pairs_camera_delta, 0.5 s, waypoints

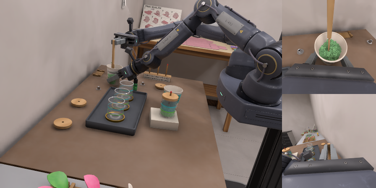R -120 -241 1198, -46 31 -83, -89 -26 39, 9. L -134 -78 1260, -81 33 49, 40 -31 87, 69. Base. Camera 462, 12 -91 -39

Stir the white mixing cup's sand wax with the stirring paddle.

R: position x=+19 y=-49 z=-18 rotation rx=-0.4 ry=-0.6 rz=+1.4 grip=-9 | L: position x=+0 y=+0 z=+0 rotation rx=-0.2 ry=+0.2 rz=-0.8 grip=+29 | base forward=+0 left=+0 turn_left=+0.0
